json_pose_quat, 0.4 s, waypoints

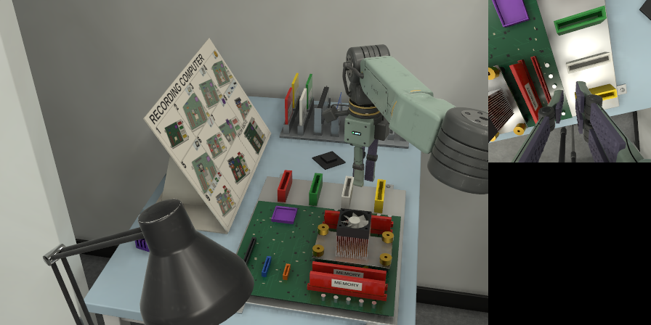R 574 -27 103, 0 0 -100, -26 -96 0, 17. Base. Camera 509 1024 809, 24 -81 -54, -97 -25 -5
{"arm": {"position": [0.574, -0.027, 0.103], "rotation": [0.002, -0.991, 0.133, 0.001], "gripper": 0.017}, "base": [0.000, 0.000, 0.000]}

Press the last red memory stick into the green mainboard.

{"arm": {"position": [0.580, -0.174, 0.124], "rotation": [0.000, -0.928, 0.372, 0.000]}}
